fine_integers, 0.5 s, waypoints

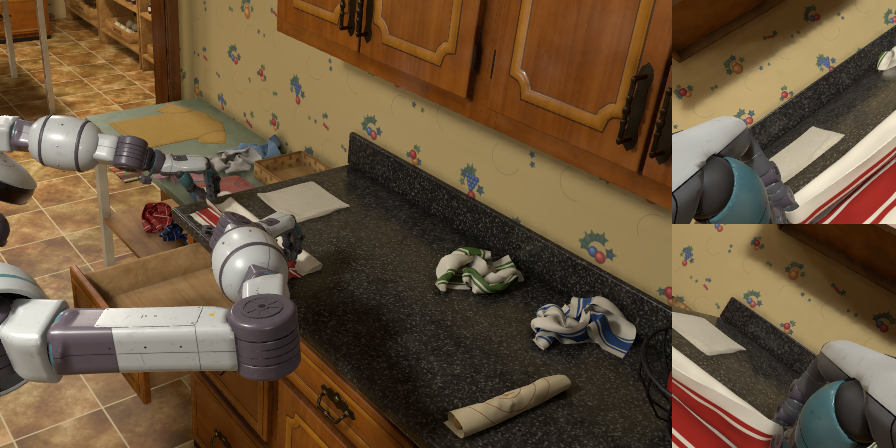R 826 -55 973, 46 11 -88, 86 20 48, 0, tips 22 52 153, 30 67 155, 5 58 153. L 825 325 964, 45 -11 -89, -86 22 -46, 0, tips 13 -52 153, 30 -57 153, 9 -69 158. Base. Camera -138 -1414 1957, 56 68 -47, 79 -61 6
82610,-5545,97341,17238,21857,5544,0,2193,5222,15323,3021,6653,15531,483,5791,15291,82529,32544,96410,-17161,22013,-5345,0,1327,-5203,15260,2974,-5730,15312,926,-6858,15808,0,0,0

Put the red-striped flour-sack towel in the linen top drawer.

81610,-5534,96141,17396,22040,5274,15,2515,8461,13831,2817,4265,14444,673,4956,14821,81529,32555,95210,-17300,22137,-5122,59,2544,-8677,13766,2813,-3840,14374,643,-5000,14893,-68,0,0
